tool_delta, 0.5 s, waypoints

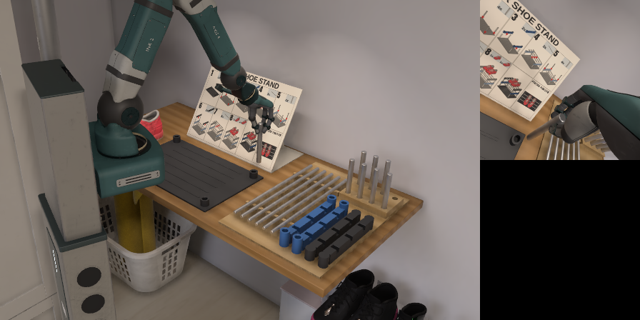R 79 736 1549, 3 100 2, 80 -4 60, 5, tips 15 35 124, 24 58 126, 6 54 124. Base. Camera 929, 1 48 88, 100 -2 0

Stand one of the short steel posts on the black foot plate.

R693457507499503453495t503519493i497487495m500495497 B500500500
